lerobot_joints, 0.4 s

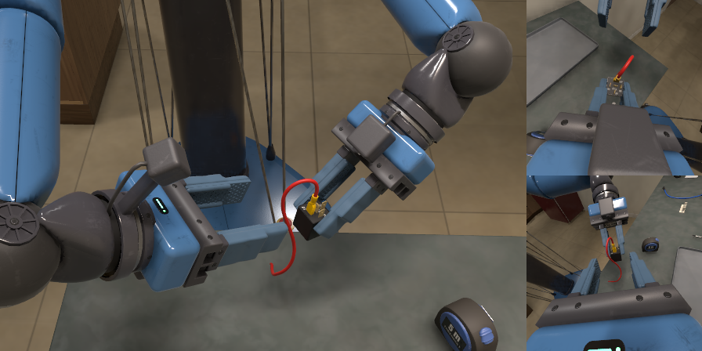R joints 1 38 48 60 -106 76, 577 -40 238, -30 84 -46, 94 34 0, 54. L joints -1 8 88 51 -76 -73, 549 38 174, 28 -76 -58, -94 -35 0, 27. Torso joints 801. Camera 886 -101 668, -62 15 -77, 22 98 1
{"right_j1.pos": 1.1, "right_j2.pos": 37.6, "right_j3.pos": 48.1, "right_j4.pos": 60.0, "right_j5.pos": -106.4, "right_j6.pos": 76.2, "right_grip.pos": 57, "left_j1.pos": -1.1, "left_j2.pos": 7.8, "left_j3.pos": 87.7, "left_j4.pos": 51.0, "left_j5.pos": -76.2, "left_j6.pos": -72.8, "left_grip.pos": 29, "t1.pos": 801.2}

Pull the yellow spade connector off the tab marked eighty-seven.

{"right_j1.pos": -1.1, "right_j2.pos": 36.0, "right_j3.pos": 49.0, "right_j4.pos": 60.3, "right_j5.pos": -104.1, "right_j6.pos": 76.7, "right_grip.pos": 57, "left_j1.pos": -1.1, "left_j2.pos": 7.8, "left_j3.pos": 87.7, "left_j4.pos": 51.1, "left_j5.pos": -76.2, "left_j6.pos": -72.8, "left_grip.pos": 0, "t1.pos": 801.3}
